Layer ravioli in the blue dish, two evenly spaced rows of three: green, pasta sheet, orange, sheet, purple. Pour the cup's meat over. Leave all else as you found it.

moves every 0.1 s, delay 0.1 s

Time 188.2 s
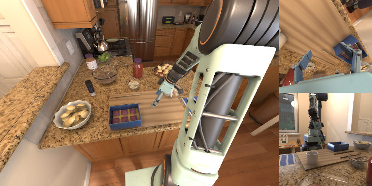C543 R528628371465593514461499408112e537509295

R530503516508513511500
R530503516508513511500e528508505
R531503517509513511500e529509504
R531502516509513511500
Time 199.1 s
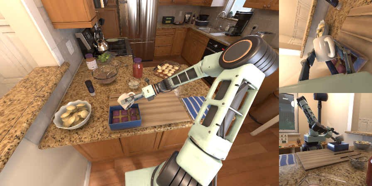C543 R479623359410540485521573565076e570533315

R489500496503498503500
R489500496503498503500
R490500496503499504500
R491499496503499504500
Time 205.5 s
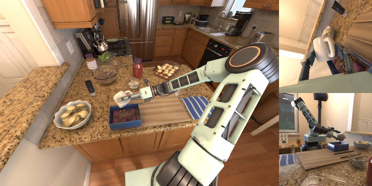C543 R475619360406532491519574564076e575537314

R526499517483509486500
R526499516483509485500
R526499516483509485500
R526499517483509486500
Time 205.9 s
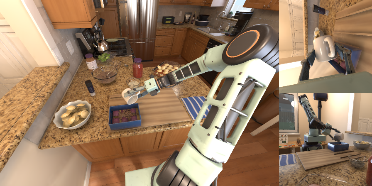C543 R486618367414550493544581539076e565526309

R527500517483509486500
R528501518483510488500
R529501518482512492500
R530503519483515497500
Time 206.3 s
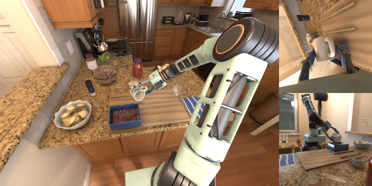C543 R499618374423564491563577510076e558523310

R530505519484518502500
R527505518486519506500
R525505516488519508500
R523506515489519509500
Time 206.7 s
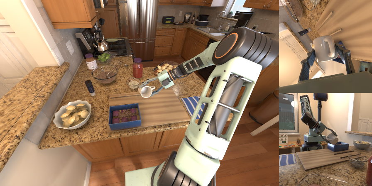C543 R511620382419559497558578476076e562527314

R522505514489519509500
R521505514488519509500
R521505514488519509500
R521505514488519509500
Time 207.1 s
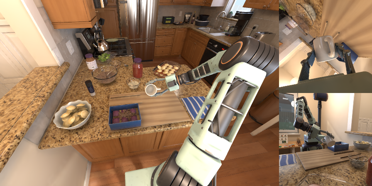C543 R520622389413548512536578448076e569533315

R521505514488520509500
R521505514488520509500
R520505513488519509500
R520505512489519509500
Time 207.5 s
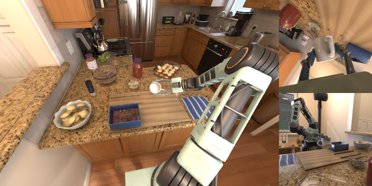C543 R529625395413539530506569428076e575536314

R520504513489519509500
R521505513488519509500
R521505514488519509500
R522505514488519508500
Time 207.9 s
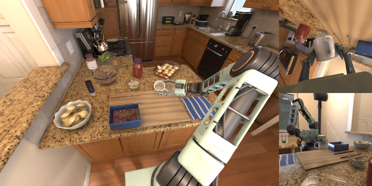C543 R538627401419534548475554420076e579538312

R522505513488518508500
R523506514488519509500
R522506514488519509500
R522506513489518508500
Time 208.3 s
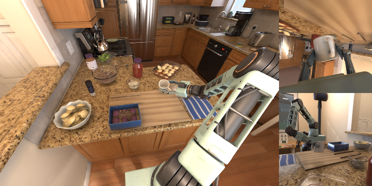C543 R548630407431534563446534423076e580538310

R521505513490517507500
R520506512491515507500
R517508510491513507500
R512511507492512506500
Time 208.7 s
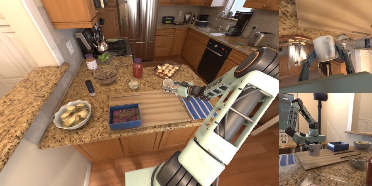C543 R556632412443537573426516434076e581538310

R507515504493511505500
R503517501494510504500
R501517500495508503500
R500515500496506502500
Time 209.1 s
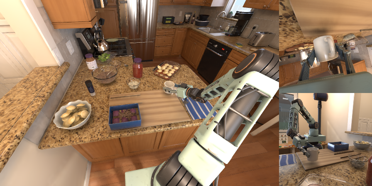C543 R559638414451540577417505445076e581539311

R499514500497504502500
R500510500
R500507500
hold
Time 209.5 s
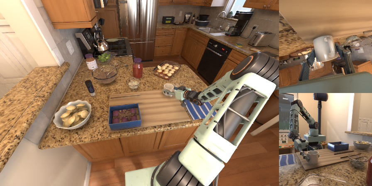C543 R559644414455542579413500451076e582542313

hold
R500500499
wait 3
R500500500
R500501500500500500536
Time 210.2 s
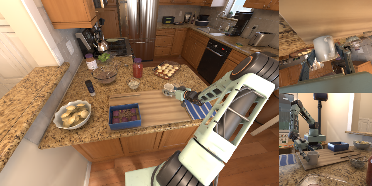C543 R559645414455542579413500450076e582542313

hold
R500500500
hold
hold
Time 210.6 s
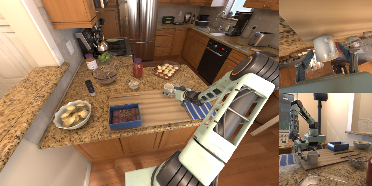C543 R559645414455542579413500450101e582542313

hold
hold
R504497494
R509492485
R514484476
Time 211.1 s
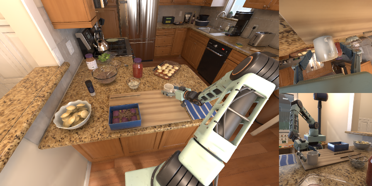C543 R560645413455542579413500450112e582542312

R517478471
R518473469
R517469471
R514470476
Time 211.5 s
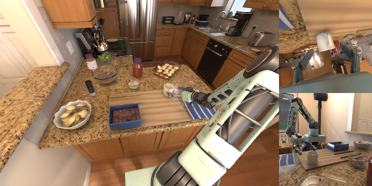C543 R567636402456543579413500451112e581533303

R511474482
R507481487
R506486491
R503493496
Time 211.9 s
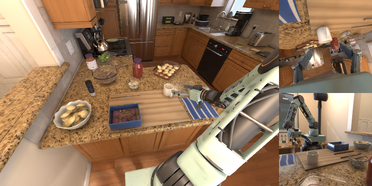C543 R572625393455543579413500451112e576524295

R501498499
hold
hold
hold
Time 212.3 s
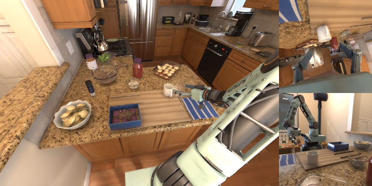C543 R572623392455543578413500450112e576523293

hold
hold
hold
hold
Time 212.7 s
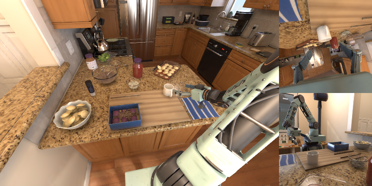C543 R572623392455543578413500450112e576523294

hold
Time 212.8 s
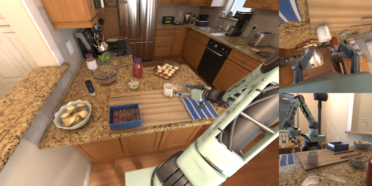C543 R572623392455543578413500450112e576523294

hold
hold
hold
hold
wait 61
done
